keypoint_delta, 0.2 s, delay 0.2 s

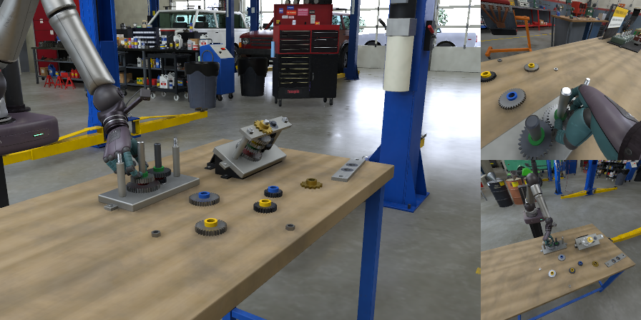R -239 344 1092, 48 87 -4, -8 0 -100, 12, tips 18 28 107, 18 64 109, 7 45 63, -10 43 56, -22 42 51. Base. Camera 1256, 0 27 96, 100 0 0

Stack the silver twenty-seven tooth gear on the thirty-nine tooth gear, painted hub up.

R500502500500499506499499495t500495500i500504500m500500500r500499501l500500500 B500500500
